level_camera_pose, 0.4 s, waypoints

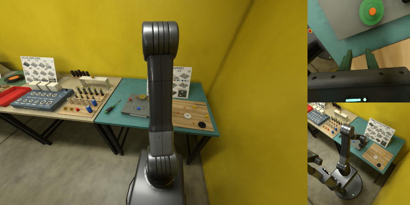R 62 607 548, 0 100 0, 45 0 89, 31. Base. Head 8 43. Camera 1527, 0 69 72, 100 0 0
R515652387500600500545500589031 B500500500 E500500

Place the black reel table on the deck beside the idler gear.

R551652377500600500551500586031
